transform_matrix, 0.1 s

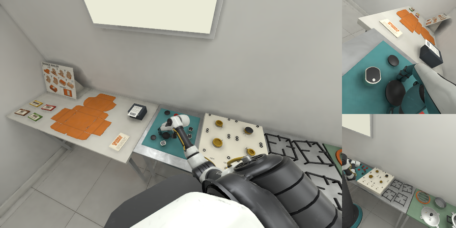R 473 -196 22, 0 0 -100, 70 71 0, 71, tips 15 4 125, 23 90 126, 7 90 125, -10 40 66, -22 39 60. Base. Head -26 49. Camera 61 -38 760, 59 -29 -75, -44 -90 0
matrix: -0.712 0.702 0.002 0.473 0.702 0.712 -0.004 -0.196 -0.005 -0.001 -1.000 0.022; gripper: 0.071; thumb: 0.015 0.004 0.125; index: 0.023 0.090 0.126; middle: 0.007 0.090 0.125; ring: -0.010 0.040 0.066; little: -0.022 0.039 0.060
base: 0.000 0.000 0.000
head: -0.451 0.851

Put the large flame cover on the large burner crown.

matrix: -0.712 0.702 0.004 0.473 0.702 0.712 -0.005 -0.197 -0.006 -0.001 -1.000 0.019; gripper: 0.070; little: -0.021 0.039 0.060
